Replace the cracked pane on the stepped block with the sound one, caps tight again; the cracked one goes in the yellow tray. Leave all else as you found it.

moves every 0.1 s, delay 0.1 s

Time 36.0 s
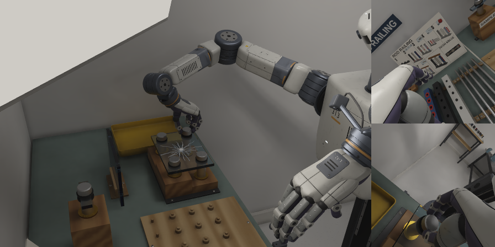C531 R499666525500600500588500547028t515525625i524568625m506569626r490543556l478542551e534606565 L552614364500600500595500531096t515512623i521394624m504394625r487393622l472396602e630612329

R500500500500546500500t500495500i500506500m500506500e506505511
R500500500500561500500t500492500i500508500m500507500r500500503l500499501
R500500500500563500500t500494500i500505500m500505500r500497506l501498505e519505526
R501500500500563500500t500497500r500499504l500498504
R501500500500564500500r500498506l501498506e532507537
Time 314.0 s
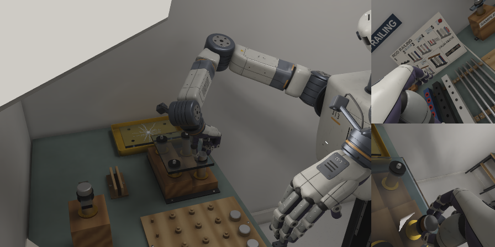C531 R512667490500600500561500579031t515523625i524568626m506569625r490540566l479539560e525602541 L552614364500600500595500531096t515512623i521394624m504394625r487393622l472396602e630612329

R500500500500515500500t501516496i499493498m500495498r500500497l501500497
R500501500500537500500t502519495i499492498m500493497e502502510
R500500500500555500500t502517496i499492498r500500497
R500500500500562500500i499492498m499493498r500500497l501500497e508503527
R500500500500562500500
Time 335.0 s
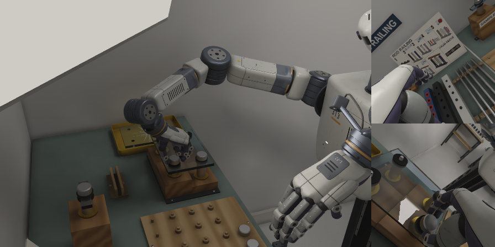C531 R491666482500600500587500550031t515524624i524570625m506569625r490540566l479539559e521608527 L552614364500600500595500531096t515512623i521394624m504394625r487393622l472396602e630612329

Rt500498500i500496500m500496500
R500500501500500500500i500496500m500499500
Rt500504499i500499500m500498499
Rt501511498i499498499m500496498r500500498l501500498
R499500500500511500500t501510498r500500497e501498502
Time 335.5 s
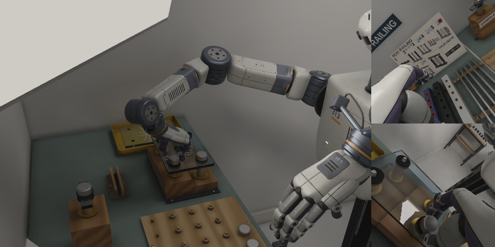C531 R491667482500600500586500550029t515524624i524568625m506567625r490540566l478539559e521608527 L552614364500600500595500531096t515512623i521394624m504394625r487393622l472396602e630612329

R499500500500532500500t501510498i499496499m500495498l501501497
R500500500500551501500t501510498i499495499m500494498r500500497e503503525
R500500500500561500500r500500497l501500497
R500500500499563500500t501511498i499494499m500493498r500500497l500500498e509499545
R500500500499563500500t501513497r500500497l500500498
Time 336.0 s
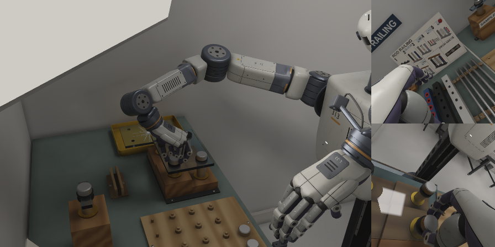C531 R491667482500600500594500466027t515525624i523567625m506567625r490540561l479540555e523609539 L552614364500600500595500530096t515512623i521394624m504394625r487393622l472396602e630612329

R500500500499562500500t501515496i499493498m499492497r500500497l500500498e519495555
R500500500499563500500i499492498m499491497l500501498
R500500500500563500500t501510498i500495499m500494498r500501497l500501498e527491552
R500500500500563500500l500501498e530486547
R500500500499560501500t502512497m500493498
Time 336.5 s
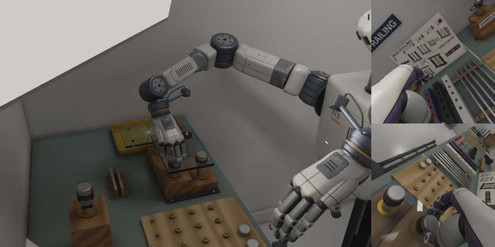C531 R490667482500600501529501404027t514525624i524567625m506567625r490541557l478541552e533605563 L552614364500600500595500531096t515512623i521394624m504394625r487393622l472396602e630612329

R500500500499554501500t502514497i499494499r499501499l500501499e525478526
R500500500499548501500t502516496i498493498m499492497
R500500499499542500500r500501499e516464500
R500500499500537500500t502514497r500501499
R500500500500533500500t502511498i499494499m500493499e510461484
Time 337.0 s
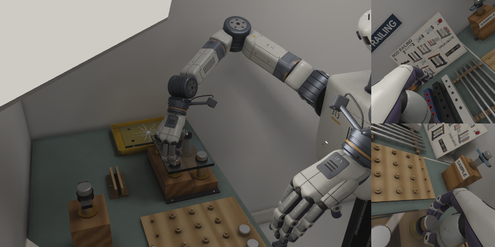C531 R491667482500600500449500414026t514526624i523567625m505567625r490542556l478542551e543591569 L552614364500600500595500531096t515512623i521394624m504394625r487393622l472396602e630612329

R500500500500532500500e506473487
R500500500500533499500e501488492
R500501500500535499500t502513497m500493497r500501500e496500495
R500501500500537500500t503514497i499493498m500492497e491510496
R500500500500540501500t503517495i499492497m500491496e486516494
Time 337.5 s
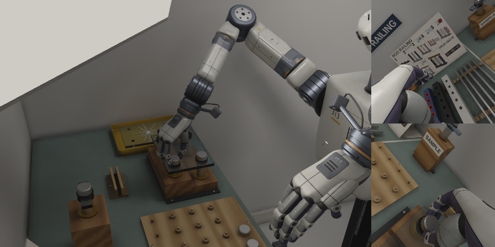C531 R491667482500600500414500449026t514526624i523567625m506567625r490543556l478542551e543586565 L552614364500600500595500531096t515512623i521394624m504394625r487393622l472396602e630613329

R500500500500549500500e477523486
R500500500500558500500t503517496e471522472
R499500500500563500500i499491498
R499500499501563500500
R500500499501564499500
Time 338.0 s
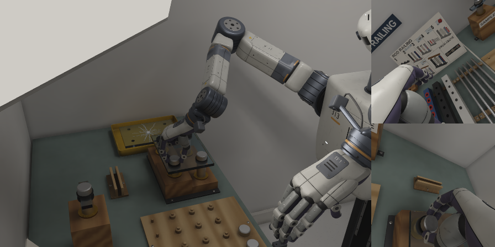C531 R490667482499600499407500537026t514525624i524566625m506566625r490543556l478542551e532592551 L552614364500600500595500531096t515512623i521394624m504394625r487393622l472396602e630612329

R500500500500564499500e483498445
R500500500500564499500e488498448
R500500500501563499500
R500500499501564499500
R500500499500557499500t502512497i499496499m500494498e493509470
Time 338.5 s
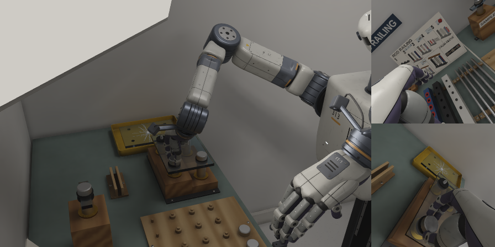C531 R490667482499600500484500599026t514525624i524566625m506566625r490543556l478542551e525594529 L552614364500600500595500531096t515512623i521394624m504394625r487393622l472396602e630613329

R500500499500538499500t501503500i500499500m500499500
R501500499500511499500t501498500i500501500m500501500
R501500500500478499500t501496500i500503500m500503500
R500500500500453499500t501493500i500506500m500506500r500499501l500500501e507487519
R500500500500440499500t501493500i500509500m500508500r500498503l501498503
